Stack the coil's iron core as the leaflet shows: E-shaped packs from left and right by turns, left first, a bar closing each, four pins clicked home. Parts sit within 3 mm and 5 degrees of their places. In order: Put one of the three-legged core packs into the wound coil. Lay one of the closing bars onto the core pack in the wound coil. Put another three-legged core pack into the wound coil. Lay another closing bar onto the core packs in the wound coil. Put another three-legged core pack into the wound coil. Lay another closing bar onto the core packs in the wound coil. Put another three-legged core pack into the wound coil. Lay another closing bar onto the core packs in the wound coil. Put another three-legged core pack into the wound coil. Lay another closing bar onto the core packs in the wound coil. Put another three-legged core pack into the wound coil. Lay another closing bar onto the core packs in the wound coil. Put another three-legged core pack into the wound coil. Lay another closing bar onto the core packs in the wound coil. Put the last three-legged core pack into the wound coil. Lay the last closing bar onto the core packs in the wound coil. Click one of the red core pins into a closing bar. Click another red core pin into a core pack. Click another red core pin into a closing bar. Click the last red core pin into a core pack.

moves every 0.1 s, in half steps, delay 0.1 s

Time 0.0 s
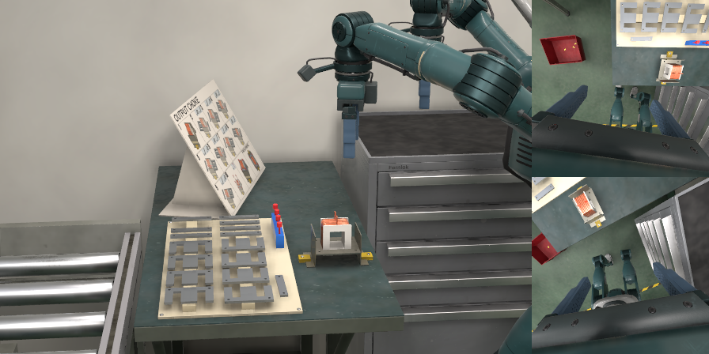C519 R586614719500600501515499599110e620572784 L540616643500600500515500599110e586575585

hold
R500496500 L500496500
R500484500e500484500 L500484500e500484500
R500468500e500466500 L500468500e500468500
R500458500e500458500 L500456500e500458500
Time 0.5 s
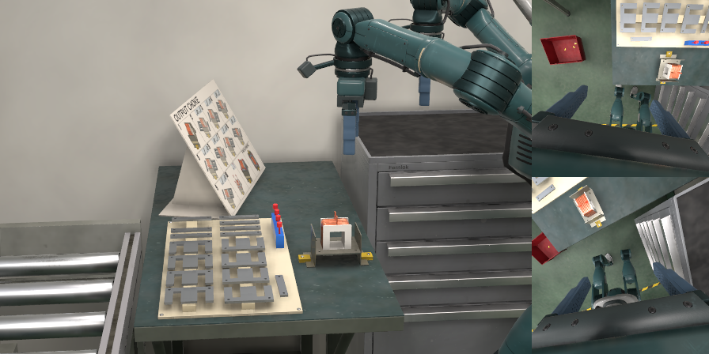C519 R586610719500600501515499599110e620568784 L539612643500600500515500599110e586571585

R500450500e500456497 L500450500e500456503
R500452500e498458499 L500454500e502458501
R500458500e500460500 L500458500e500460500
R500462500e500460500 L500462500e500460500
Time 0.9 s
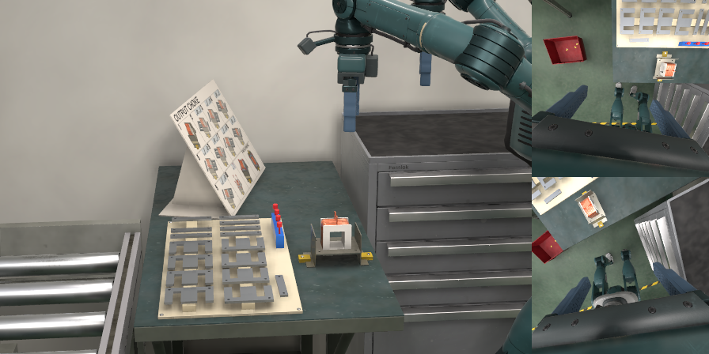C519 R586599719500600501515499599110e620559784 L540601643500600501515500599110e586562586

R500462500e500460500 L500462500e500460500
R500462500e500460500 L500462500e500460500
R500460500e500460500 L500460500e500460500
R500462500e500460500 L500462500e500460500
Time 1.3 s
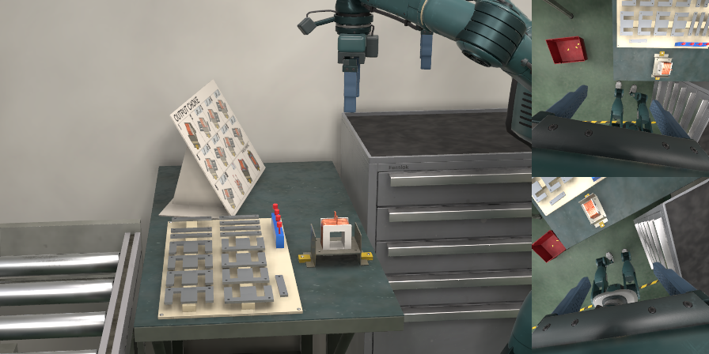C519 R586590719500600501515499599110e620550784 L539592643500600500515500599110e586553586

R500470500e499464502 L500470500e500464497
R500486500e497476503 L500486500e498478496
hold
hold
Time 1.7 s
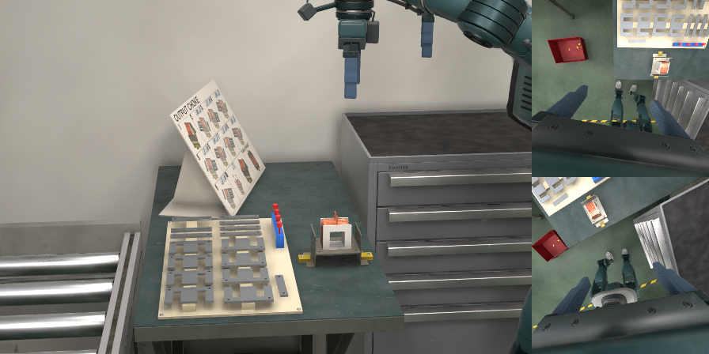C519 R586587718500600501515499599110e620544784 L540589643500600500515500599110e586548585

R500498500 L500498500
hold
R500498500500500500494
R500508500500506500500
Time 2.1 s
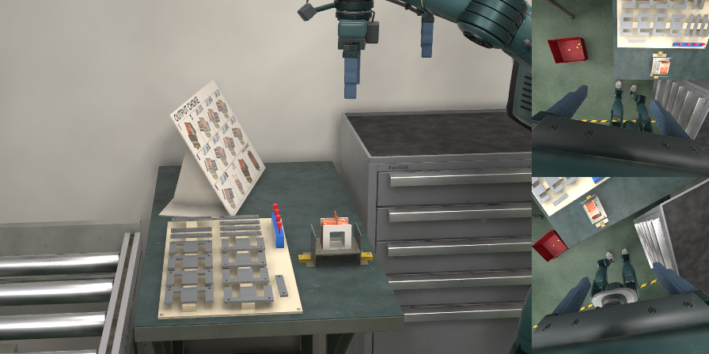C519 R586586719500600501515499599106e620544784 L540588643500600500515500599110e586548585

R502522501500514500500
R503538505500524500500
R503548505500532500500
R503554505500536500500
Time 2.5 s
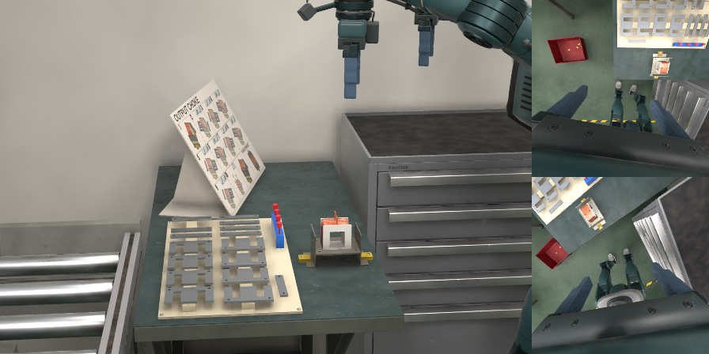C519 R587594719500600501532499595104e620546786 L540588643500600500515500599110e586548585

R503556505500538500500e505508509
R503556505500538500500e507506508
R503554505500536500500e502508507
R503554505500536500500
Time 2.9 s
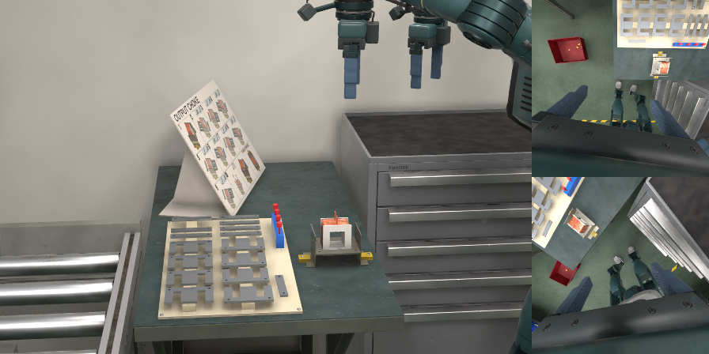C519 R588607720500600501558499582104e621548788 L540588643500600500515500599110e586548585

R503554505500536500500
R503554505499536502500
R503556505499536502500
R505556507500538500500
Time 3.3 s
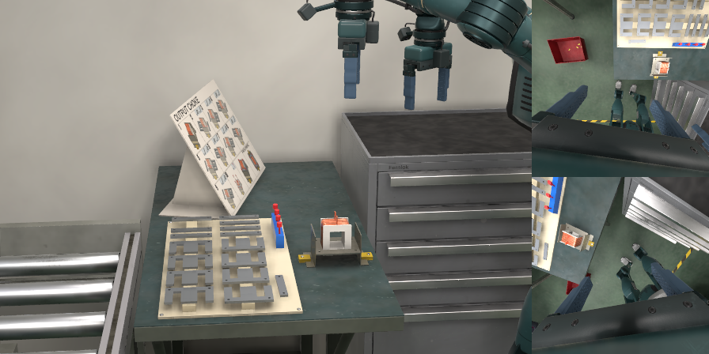C519 R588619722500600500578500562104e620551789 L540588643500600500515500599110e586548585

R503554505500538500500e493506499
R503554505500536500500e491504498
R503554505500536500500
R503556505500536500500
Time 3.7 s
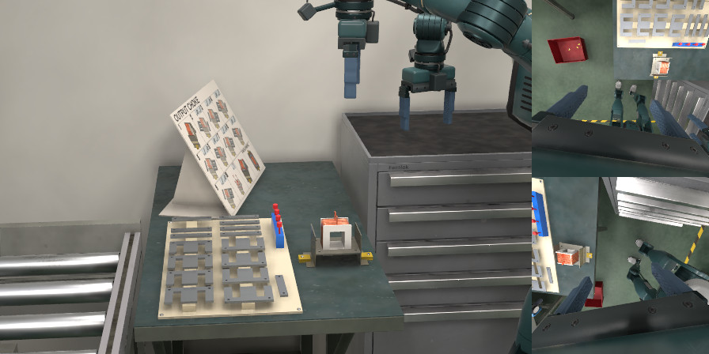C519 R589632723500600500593500538104e617553789 L540588643500600500515500599110e586548585

R503556505500536500500
R503554505500536500500
R503554505500538500500
R503554505499538502500
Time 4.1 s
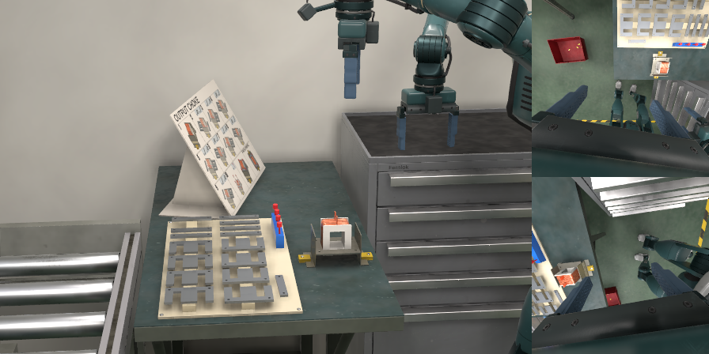C519 R590644724501600500600499510104e613558788 L540588643500600500515500599110e586548585

R503554505499536502500e485536506
R503546505500530500500e485542509
R502532504500522500500e491534508
R500518503500512500500e496520505
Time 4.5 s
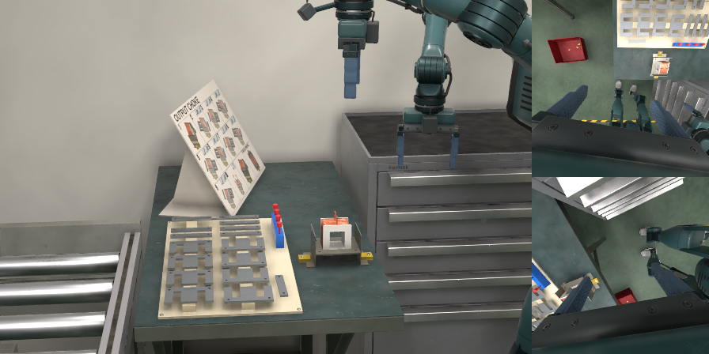C519 R591654725500600500599500487104e610565790 L539588643500600500515500599110e586548585

hold
R500500500
hold
hold
B504502502
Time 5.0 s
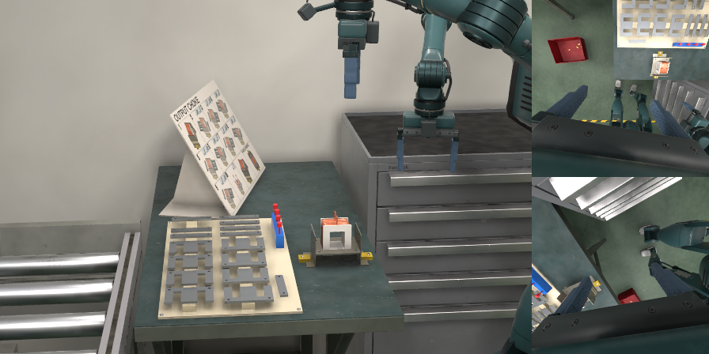C519 R591655725500600500599500485104e610566790 L540588643500600500515500599110e586548585

B513506507
B525511514
B536517520
B545521524
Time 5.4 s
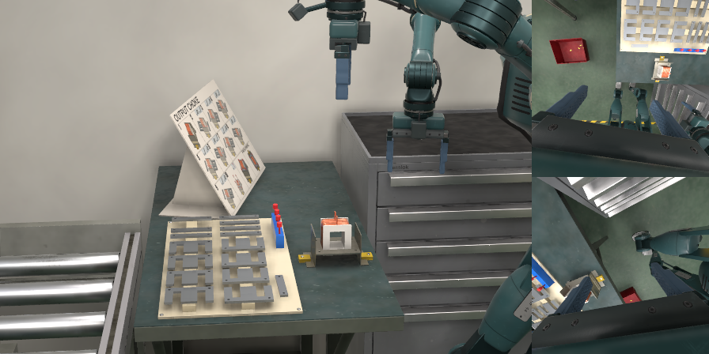C519 R579655719500600500599500489104e595566785 L531588635499600500511500599110e579548579

B551524527
B554526530
B555527530
B554526529
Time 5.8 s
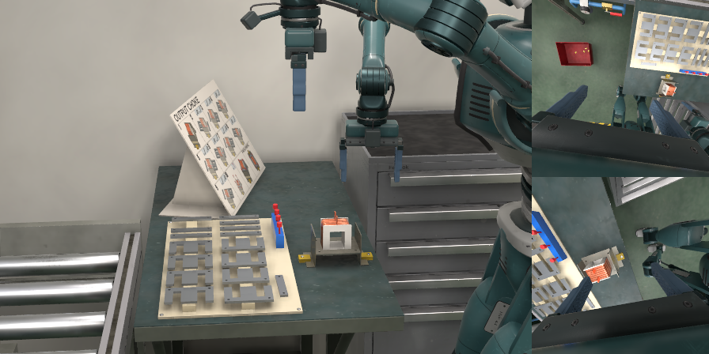C519 R550655703500600500600500498104e561566770 L509588615500600500502500600110e563548564

B550523527
B543520524
B534516519
B524511514
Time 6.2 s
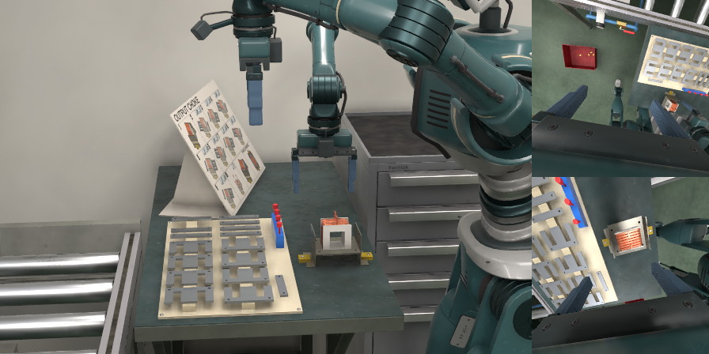C519 R527655688500600500600500506104e533566756 L493589597500600501495499600110e551548551

B513506507
hold
hold
hold
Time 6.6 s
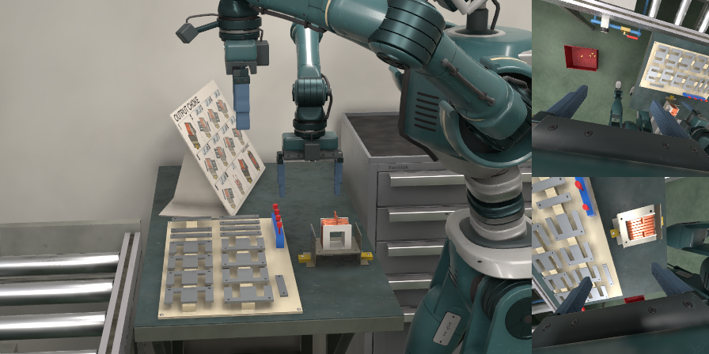C519 R524655686500600500600500507104e529566753 L491588594500600500493500600110e549548548

hold
hold
hold
hold
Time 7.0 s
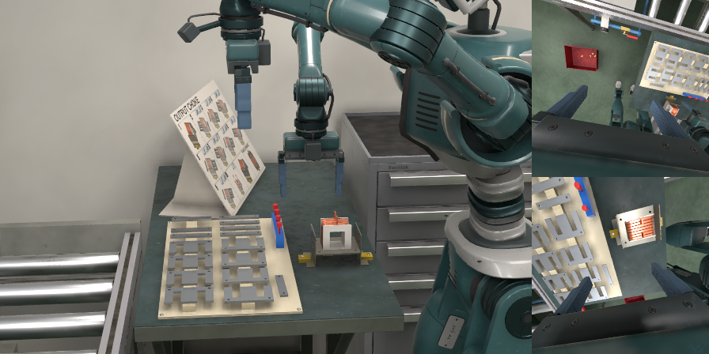C519 R524655686500600500600500507104e529566753 L491588594500600500493500600110e549548548

R494490501503500500500 L511500493
R483484499 L521500483
R467500497504498501500 L533500475
R448526497507498501500 L539500470
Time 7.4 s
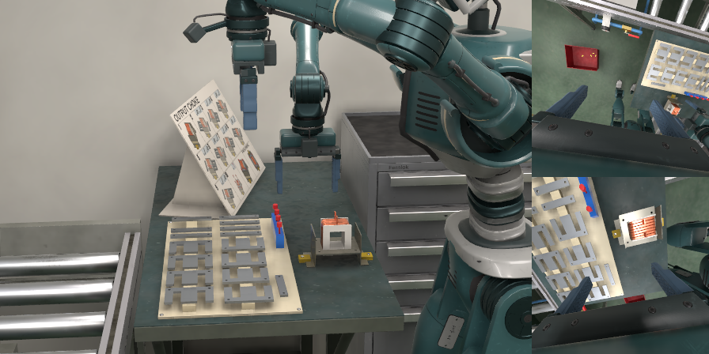C519 R520654686500600502600500507104e528566752 L495588591499600500493500600110e552549544

R434548496507500501500 L534500473
R428560496504500501500 L522500482
R428566496503498500500e469538462 L509500492
R431570496e472540465
